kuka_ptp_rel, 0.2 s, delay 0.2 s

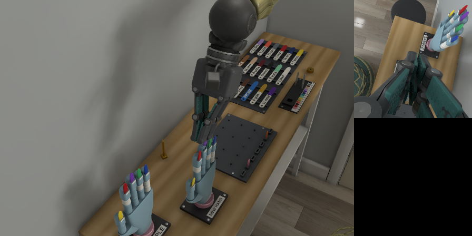R joints 118 0 89 100 -60 -58 -5, 466 393 265, -10 43 -90, 98 22 0, 2. Torso joints 501. Camera 107 793 791, 55 -50 -67, -70 -72 -3

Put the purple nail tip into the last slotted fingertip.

PTP_REL {A1 -0.12, A2 -0.10, A3 -0.36, A4 0.13, A5 -0.22, A6 0.41, A7 0.05}
GRIP(0.0)
